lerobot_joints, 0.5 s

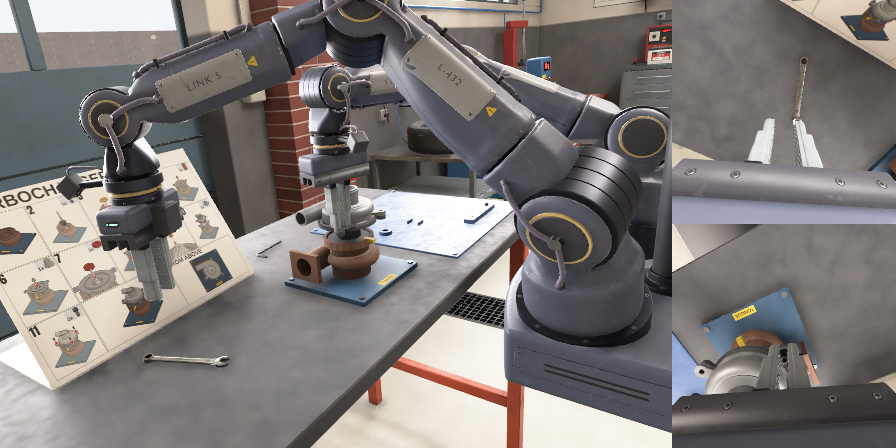R joints -20 70 58 65 117 -91 -87, 446 162 137, 0 0 -100, 31 95 0, 9. L joints -6 45 -63 65 26 75 -21, 509 480 138, 0 -1 -100, 43 -90 1, 22. Torso joints 516. Base. Camera -55 775 394, 61 -73 -32, -78 -61 -10
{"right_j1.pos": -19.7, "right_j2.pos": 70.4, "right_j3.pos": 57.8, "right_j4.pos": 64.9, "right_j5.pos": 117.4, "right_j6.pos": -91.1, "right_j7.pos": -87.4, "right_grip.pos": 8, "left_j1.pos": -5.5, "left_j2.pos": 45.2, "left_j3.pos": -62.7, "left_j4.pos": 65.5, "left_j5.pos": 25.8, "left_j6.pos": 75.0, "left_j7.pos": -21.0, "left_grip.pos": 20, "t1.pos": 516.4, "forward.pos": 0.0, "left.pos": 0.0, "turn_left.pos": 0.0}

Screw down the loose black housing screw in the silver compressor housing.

{"right_j1.pos": -23.3, "right_j2.pos": 67.8, "right_j3.pos": 49.3, "right_j4.pos": 62.4, "right_j5.pos": 124.1, "right_j6.pos": -87.7, "right_j7.pos": -24.6, "right_grip.pos": 5, "left_j1.pos": -5.6, "left_j2.pos": 45.2, "left_j3.pos": -62.7, "left_j4.pos": 65.5, "left_j5.pos": 25.8, "left_j6.pos": 75.0, "left_j7.pos": -21.0, "left_grip.pos": 20, "t1.pos": 516.4, "forward.pos": 0.0, "left.pos": -0.1, "turn_left.pos": 0.0}
